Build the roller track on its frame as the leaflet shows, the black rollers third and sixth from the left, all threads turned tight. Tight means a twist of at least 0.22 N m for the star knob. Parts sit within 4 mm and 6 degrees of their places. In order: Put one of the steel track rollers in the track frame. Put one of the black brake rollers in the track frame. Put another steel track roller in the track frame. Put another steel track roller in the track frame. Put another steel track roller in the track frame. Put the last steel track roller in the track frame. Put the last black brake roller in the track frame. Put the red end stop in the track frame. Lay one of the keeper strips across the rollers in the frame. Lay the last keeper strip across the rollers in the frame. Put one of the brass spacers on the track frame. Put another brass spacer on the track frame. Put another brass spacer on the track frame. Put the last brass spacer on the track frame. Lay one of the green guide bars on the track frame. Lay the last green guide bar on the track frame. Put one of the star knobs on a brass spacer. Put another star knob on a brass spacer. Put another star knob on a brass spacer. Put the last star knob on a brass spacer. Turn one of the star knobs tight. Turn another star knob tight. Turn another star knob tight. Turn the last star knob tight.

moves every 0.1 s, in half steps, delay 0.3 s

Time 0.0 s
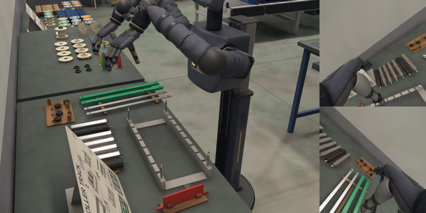C529 R441632635500600500409500458096t515488623i521606624m504606625r487607622l472604602e498571717 L469612542500600500591500542096t515512623i521394624m504394625r487393622l472396602e546596501

hold
R500496500 L500496500
R500484500e500484500 L500484500e500484500
R500468500e500466500 L500468500e500466500
R502454501e500456500 L502454501e500456500
R502446501e503456500 L503446500e499452502
R500448500e503456500 L500448500e499454502
R500458500e500458500 L500458500e500458500
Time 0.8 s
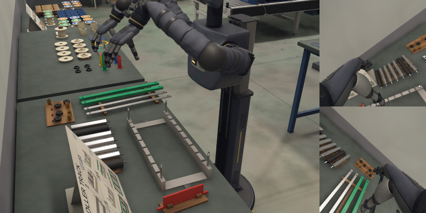C529 R440627635500600500409500458096t515488623i521606624m504606625r487607622l472604602e498568717 L469607542500600500591500542096t515512623i521394624m504394625r487393622l472396602e546592502

R500460500e500458500 L500462500e500460500
R500462500e500460500 L500460500e500460500
R501460498e500460500 L500460500e500460500
R501462498e498460499 L500460500e500460500
R500468500e497462500 L501468498e503464497
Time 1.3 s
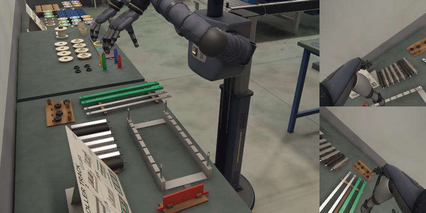C529 R440614635500600500409500458096t515488623i521606624m504606625r487607622l472604602e498556717 L469595542500600500591500542096t515512623i521394624m504394625r487393622l472396602e546580502

R500482500e497472500 L500482500e501476496
L500496500
hold
hold
hold
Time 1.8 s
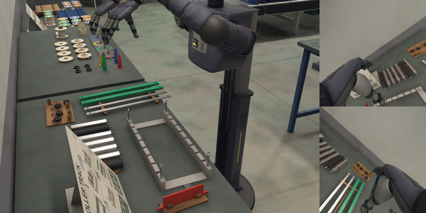C529 R441606635500600500409500458096t515488623i521606624m504606625r487607622l472604602e498546717 L469587542500600500591500542096t515512623i521394624m504394625r487393622l472396602e546571502

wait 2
Li501500500r500511501l500502501
Li502500500m501500500r500542494l502524507
Li502500500m502500500r502564467l506554496
Lr503551448l507561468
Lr502524456l504538454
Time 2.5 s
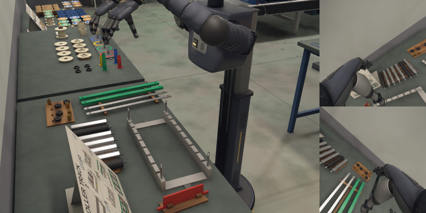C529 R441606635500600500409500458096t515488623i521606624m504606625r487607622l472604602e498546717 L469587542500600500591500542096t515512623i521394624m504394625r488395622l472396603e546571501

Lr501504479l502512463
Ll500500483
Lr500499495l501500494
hold
Ri501500500r500489501l500498501 Lr500500498
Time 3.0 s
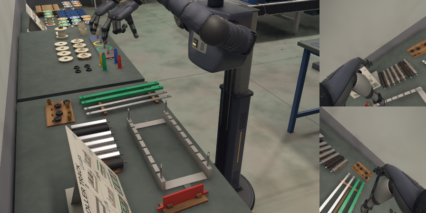C529 R441606635500600500409500458096t515488623i521606624m504606625r487607622l472604602e498546717 L469587542500600500591500542096t515512623i523394624m506394625r490461571l478461565e546571501

Ri502500500m501500500r500458494l502476507 Lr500500499
Rm502500500r502437467l506446496
Ri502500500m502500500r503449447l507439468
Rr502476456l504462454
Rr501496479l502488463
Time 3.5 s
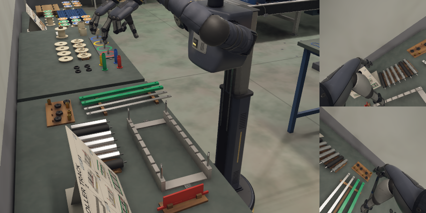C529 R441606635500600500409500458096t515488623i522605624m504606625r487591622l472598605e498546717 L469587542500600500591500542096t515512623i523394624m506394625r490460567l479461559e546571501

Rl500500483
Rr500501495l501500494
B505500506
Rr500500498 B518500521
Rr500500499 L498502496 B534501538
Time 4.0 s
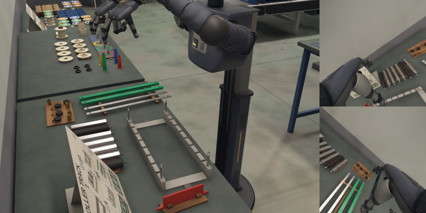C529 R441606635500600500409500458096t515488623i524605624m506606625r490539570l479539562e498546717 L469587542500600500591500542096t515512623i523394624m506394625r490460566l479461559e546571501

B544502549
R485508484 B544502549
B536501539
R510494504 B520501522
R520490517
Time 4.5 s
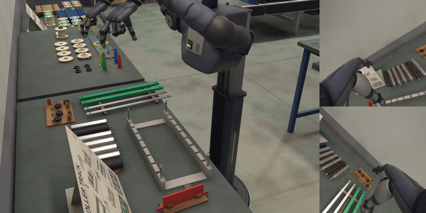C529 R430606616500600499414499450096t515488623i524605624m506606625r490540566l479539559e478546703 L468586527500600499586501550096t515512623i523394624m506394625r490460566l479461559e548571493

L523486525
R521492524 L523488525
hold
hold
hold
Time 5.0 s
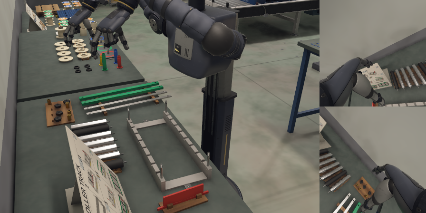C529 R420607598501600501418501443096t515488623i524605624m506606625r490540566l479539559e465546692 L464588511500600501582499557096t515512623i523394624m506394625r490460566l479461559e550570487

hold
hold
hold
L511494509
R499500502
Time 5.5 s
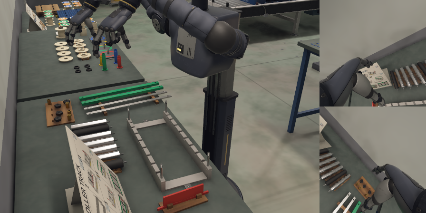C529 R420607598501600501418501443096t515488623i524605624m506606625r490540566l479539559e464546691 L464588511501600501582499557096t515512623i523394624m506394625r490460566l479461559e549571487

R487502502
R478498516500502500500
R476492537499504502500
R473490556496506502500e510526540
R465492568496506502500e513534549
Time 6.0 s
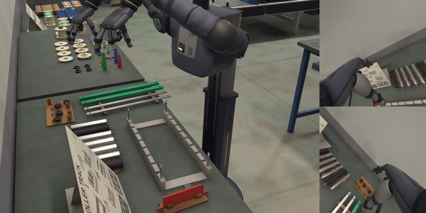C529 R421606600500600500418500443096t515488623i524605624m506606625r490540566l479539559e464546692 L466587513500600500582500557096t515512623i523394624m506394625r490460566l479461559e549571487

R458498572494504500500e511546555
R455508575496502499500e510558559
R457520579495502496500e507570559
R463532579494498495500e504584554 L500500500
R471544570494494495500
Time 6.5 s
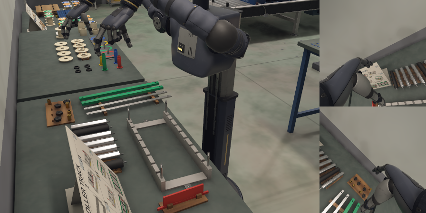C529 R412605615499600496415497447096t515488623i524605624m506606625r490540566l479539559e466555704 L466587513500600500582500557096t515512623i523394624m506394625r490460566l479461559e549571487

R477558554495488493500
R482572532495482490500
R488582508495476490500e475612507
R496584480494468492500e465616491
R504582456494462495500e459608474
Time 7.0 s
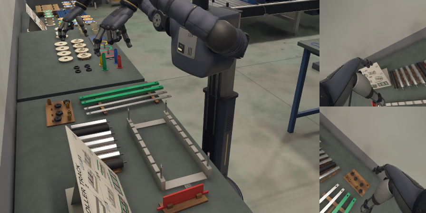C529 R403615634504599490418498443096t515488623i524605624m506606625r490540566l479539559e466579717 L466587513500600500582500557096t515512623i523394624m506394625r490460566l479461559e549571487

R513578434495456496500e455598458
R517564411496452499500e448588441
R526554398497448503500e447574430
R531542392498446506500e448560420
R535532390499446510500e449544416
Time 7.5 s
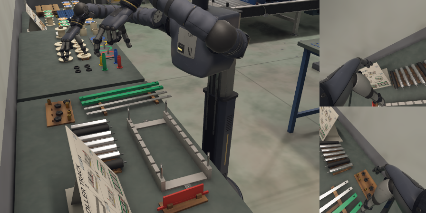C529 R403637627515598488440499420096t515488623i524605624m506606625r490540566l479539559e457608713 L466587513500600500582500557096t515512623i523394624m506394625r490460566l479461559e549571487

R538522393499448513500e455530418
R540512402499452513500e459516419
R540506412501456514500e465508422
R537502424501460514500e471504430
R533498435501466511500e478498441
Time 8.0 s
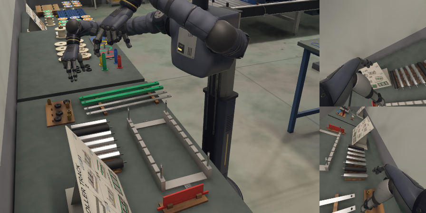C529 R411648598513599495486497401096t515488623i524605624m506606625r490540566l479539559e443623691 L466587513500600500582500557096t515512623i523394624m506394625r490460566l479461559e549571487

R527498451502474510500e483494453
R519498466501482508500e489494467
R511498481500488506500
R504498493
R501500498
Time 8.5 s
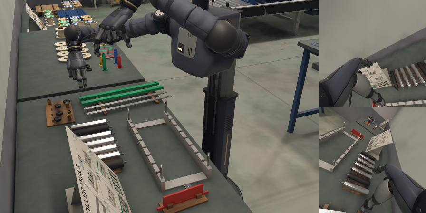C529 R421648578502600500523499403096t515488623i524605624m506606625r490540566l479539559e435623672 L466587513500600500582500557096t515512623i523394624m506394625r490460566l479461559e549571487

hold
hold
R500524497496498499500t500505501i500491501m500494500 L516512488500502500500t500495501i501509501m500506500
R498554496491498498500t500512501i500485501m500488500 L535528475500504500500t500488501i501515501m500512500
R498588493486496495500i500486500m500488500 L557548459500506500500i500514501m500512500
R496612489481494494500t500513500i500489500m500488500 L574560445500508500500t500487500i500511500m500512500
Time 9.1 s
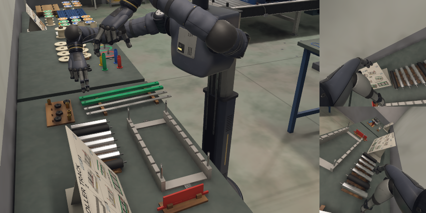C529 R422648576500600500527500404096t515488623i524605624m506606625r490540566l479539559e435623670 L466587513500600500582500557096t515512623i523394624m506394625r490460566l479461559e549571487

R498624487478494494500t500513500i500488500m500488500 L582568439500508500500t500487500i500511500m500512500
R496620489478496494500t500514500i500487500m500488500 L584570438501508498500t500486500i500511500m500512500
R495596493484498497500t500513500i500494500m500488500e523544499 L585570439501508498500t500487500i500510500m500512500
R498566496489498498500t500504500i500495500m500495500 L585570439500510500500t500496500i500505500m500505500e626548504
R500532497t500503500i500498500m500495500 L585570439500510500500t500497500i500503500m500505500e626540517
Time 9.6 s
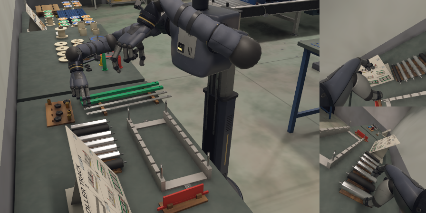C529 R421673573505599486530485406067t515505624i524585625m506589625r490540566l479539559e441636673 L481600501500600500585500552067t515495624i524414626m506411625r490460566l479461559e569583479

Rt500499500i500499500m500499500 L587570438500508500500t500501500m500501500
Rt500511499i499495499m500494499r500500499l500501499 L585570439500508500500t500490499i499506499m500506499r500500498l500499499
Rt500502500i500499500m500498500r500500499l500501500 L585570439500508500500t500498500i500501500m500502500r500500499l500499500
Rt501510499i500495500m500494499 L584570441501510498500t500490499i500504499m500505499r500500499
Rt500497500i500502500m500501500r500500501l500500501 L582570439500510500500t500503500i500497500m500499500r500500501l500500501
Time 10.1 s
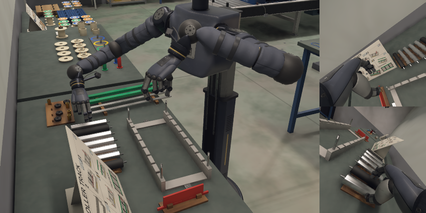C529 R420688572508597477532476408047t515515624i524576625m506578625r490540566l479539559e445644672 L505620485500600500590500545046t515485624i524424626m506423625r490460566l479461559e603596481

Ri500502500 L581568438500508500500
L577564442500506500500
L559550456500506500500
L541532472
L520516486498502499500
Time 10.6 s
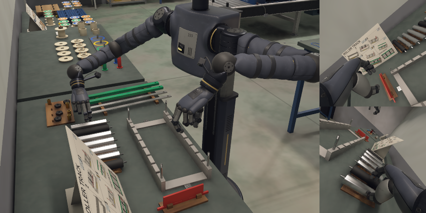C529 R420688572508597477531476408039t515520624i523574625m506575625r490540566l479539559e444644672 L528639468500600500593500537040t515480624i523425625m506425625r490460566l479461559e628600495

hold
hold
hold
hold
hold
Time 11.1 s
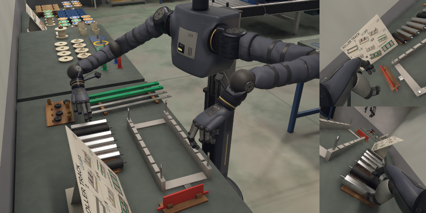C529 R420688572508597477531476408042t515518624i524576625m506576625r490540566l479539560e444644672 L537647461500600500594500534043t515482624i523424625m506425625r490460566l479461560e633599500

L497498500
hold
R498500499
hold
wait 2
Re490480505
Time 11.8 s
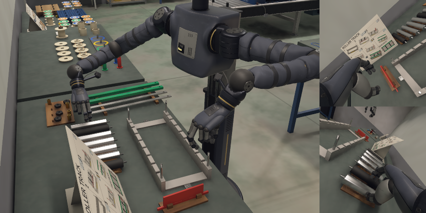C529 R420688572508597477531476408042t515518624i524576625m506576625r490540566l479539560e444644672 L537647461500600500594500534043t515482624i523424625m506425625r490460566l479461560e633599500

Re481462510 Le500508500
Re478456507
Re479458506
Re482458503
Re483458501
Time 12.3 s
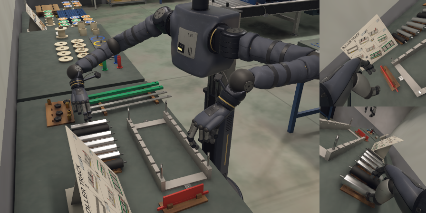C529 R420688571508597477531476408042t515518624i524576625m506576625r490540566l479539560e442639673 L537647461500600500594500534043t515482624i523424625m506425625r490460566l479461560e633600500

Re483460498
Re484462497
Re486462495
R500498500e487462494
Re488464492
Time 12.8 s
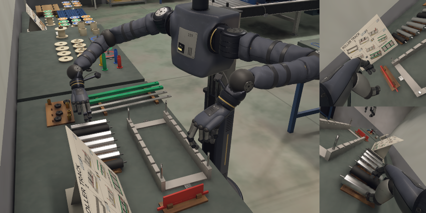C529 R420688571508597477531476408042t515518624i524576625m506576625r490540566l479539560e437628673 L537647461500600500594500534043t515482624i523424625m506425625r490460566l479461560e633600499

hold
hold
hold
hold
R503520503500498500500
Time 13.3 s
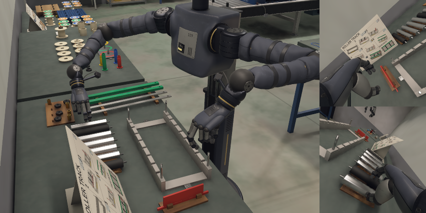C529 R420688571508597477531476408042t515518624i524576625m506576625r490540566l479539560e434619672 L537647461500600500594500534043t515482624i523424625m506425625r490460566l479461560e633600499

R506540502e502518491
R504546501e502520489
R502542501 L500500500
R502526501
hold
hold
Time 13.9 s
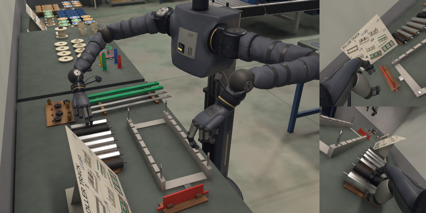C529 R421696572508597477532476408042t515518624i524576625m506576625r490540566l479539560e435624670 L537647461500600500594500534043t515482624i523424625m506425625r490460566l479461560e633600499

hold
Rt500504500i500496500m500497500
Rm500496500
Rt500504500i500495500
Rt500503500i500496500m500496500
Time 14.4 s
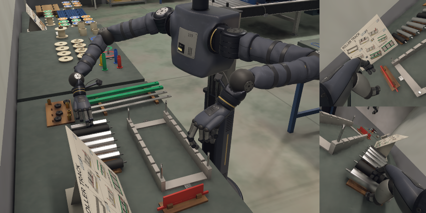C529 R421698572508597477532476408042t515518624i524576625m506576625r490540566l479539560e435625670 L537647461500600500594500534043t515482624i523424625m506425625r490460566l479461560e633600500

Rt500503500i500495500m500496500
Rt500498500i500501500
Rt500502500i500499500m501500500r500500499
Rt500507499i499497499m500499499r500500497l500500498
R500496500t501511498i499495499m500498499l501500497
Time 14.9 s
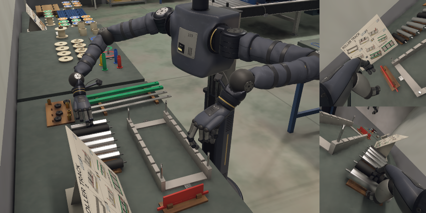C529 R421698572508597477532476408034t515522624i524570625m506571625r490540566l479539560e435625670 L537647461500600500594500534043t515482624i523424625m506425625r490460566l479461560e633600500

R500472500m500497499r500500497
R501442498i500495499m500496499r500500497l501501497
R505404497r500500497e491444519
R518380492r500500497l500500498e490430518
R548384473504500501500r500500497l500500498
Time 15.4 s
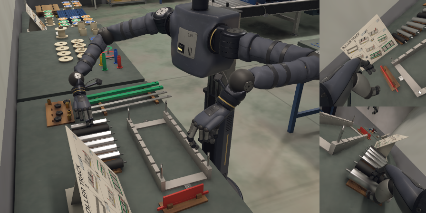C529 R421696572508597477532476408032t515523624i523570625m506571625r490540563l479539557e435623670 L537647461500600500594500534043t515482624i523424625m506425625r490460566l479461560e633600500

R582412455507498501500
R605448441509498502500r500501497l500501498e484440454
R617480433509500502500e484440430
R623494432509500502500e488434404
R623496432509500502500r500501499l500501498e496426383
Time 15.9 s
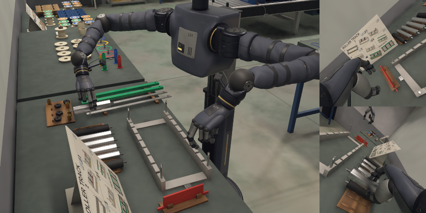C529 R431669567507598480533479408032t515523624i524570625m506570625r490540559l479540554e432607672 L537647461500600500594500534043t515482624i523424625m506425625r490460566l479461560e633600499

R623498435510502504500e508428372
R625496434509502502500
R625498434509500502500r499501499
R622496431509500502500
R620498432509502502500e540514381
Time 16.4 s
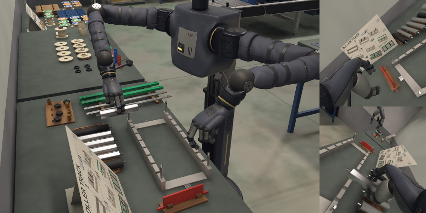C529 R464667549504599489534488407032t515523624i524570625m506570625r490541557l478542551e431588645 L537647461500600500594500534043t515482624i523424625m506425625r490460566l479461560e633600499

R618504435509502502500e550512385
R597526447506500502500
R568552464504500501500
R534562482502500501500
R508558497
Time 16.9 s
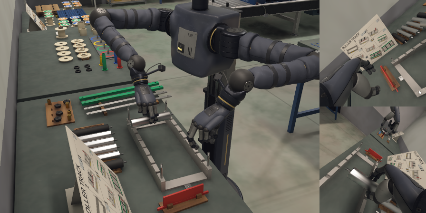C529 R497667531501600498534498406032t515523624i524570625m506570625r490542556l478542551e441589612 L537647461500600500594500534043t515482624i523424625m506425625r490460566l479461560e633600499

R497534503
hold
hold
hold
R507514504
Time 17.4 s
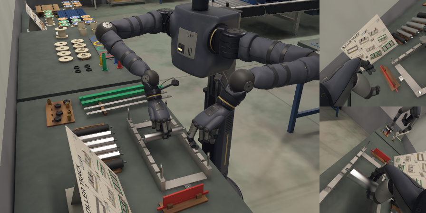C529 R506681526500600500534500406032t515523624i524570625m506570625r490542556l478542551e446601602 L537647461500600500594500534043t515482624i523424625m506425625r490460566l479461560e633600500

R513530506499498502500e507524492
R510538506e508524491
R504538501e505530497
R500536500e504530498
R500530500
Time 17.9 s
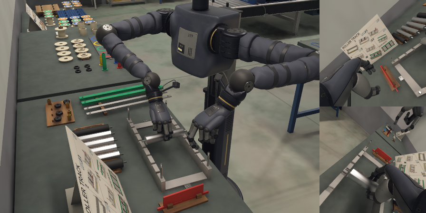C529 R508684527500600500535500406032t515523624i524570625m506570625r490542556l478542551e447604601 L537647461500600500594500534043t515482624i523424625m506425625r490460566l479461560e633600500

R500518503
hold
hold
hold
hold
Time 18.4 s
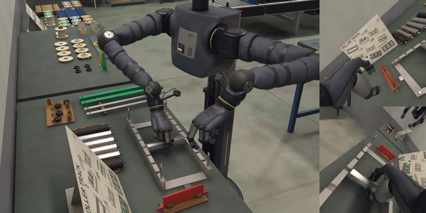C529 R508693527499600499535500406032t515523624i524570625m506570625r490542556l478542551e448610601 L537647461500600500594500534043t515482624i523424625m506425625r490460566l479461560e633600500

R500500500t501507499i500496499m500497499r500501500
Rt500502500i500499500m500499500r500501500
Rt500499500i500501500m500501500r500499500
Rt500498500i500502500m500502500r500499500
Rt500498500i500503500m500503500
Rt500498500
Rt500499500i500502500
Rt500499500m500501500r500498503l500499501
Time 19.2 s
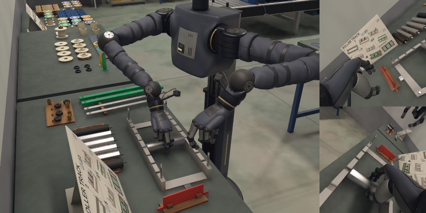C529 R508693527499600499535500406035t515521624i524571625m506571625r490542556l478542551e448610601 L537647461500600500594500534043t515482624i523424625m506425625r490460566l479461560e633600500

Ri500501500r500499506l501498505
Rt500499500m500501500r500499505l500498504
Rr500500503l501499506
Rr500500502
Rr500500502l501500504
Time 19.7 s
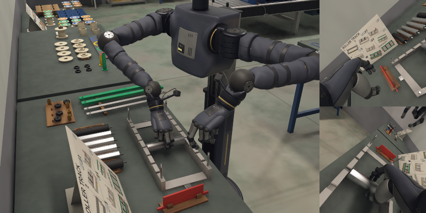C529 R508693527499600499535500406039t515520624i524574625m507574625r490540560l478540554e448610601 L537647461500600500594500534043t515482624i523424625m506425625r490460566l479461560e633600500

R500496500t500499500i500501500m500501500r500500502l500500502
R500472500r500500502
R496442502t500499500r500500502
R482410508r500500502
R461394517498500499500e474408539
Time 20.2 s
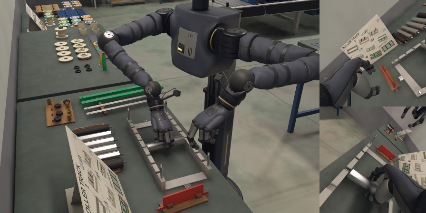C529 R508692527499600499535500406041t515519624i524575625m507575625r490540564l479539559e448610601 L537647461500600500594500534043t515482624i523424625m506425625r490460566l479461560e633600500

R425414530494500498500e459418571
R394448545493500496500
R374478552491502495500
R370494554491502495500
R379500551491500495500e478470589
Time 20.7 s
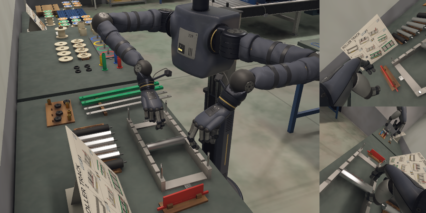C529 R497670531500600496535496406042t515518624i524575625m507576625r490540566l478539559e442592610 L537647461500600500594500534043t515482624i523424625m506425625r490460566l479461560e633601500

R387500544491500498500e479498591
R385500543491502498500e476552606
R377504552493500496500e481582619
R369506555490500496500e495586609
R369512555490500496500e504580589
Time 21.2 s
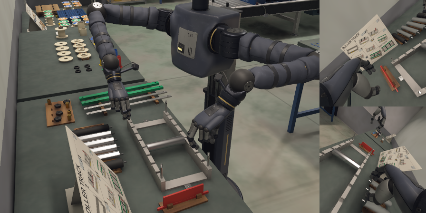C529 R464668544504599487533487407042t515518624i524575625m507576625r490540566l478539559e432587637 L537647461500600500594500534043t515482624i523424625m506425625r490460566l479461560e633600500

R387538547491500498500e509578556
R413572536493498499500e512576526
R446586522496498499500e512570505
R474574509e510550495
R493548502e507530495
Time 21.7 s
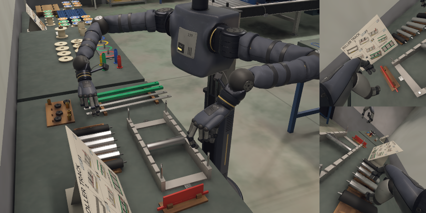C529 R429677558508597478532477408042t515518624i524575625m507576625r490540566l478539559e431613663 L537647461500600500594500534043t515482624i523424625m506425625r490460566l479461560e633600500

R500520500e503510497
Re500498500
hold
hold
R500514500500504500500
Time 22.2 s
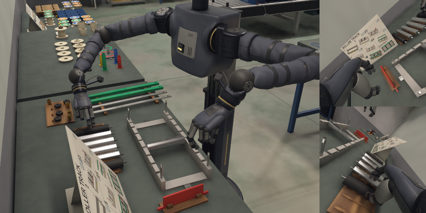C529 R426688559508597477532476408042t515518624i524575625m507576625r490540566l478539559e433620662 L537647461500600500594500534043t515482624i523424625m506425625r490460566l479461560e633600500

R500532500500508500500
R500544500
R500544500
R501532498
R501514498
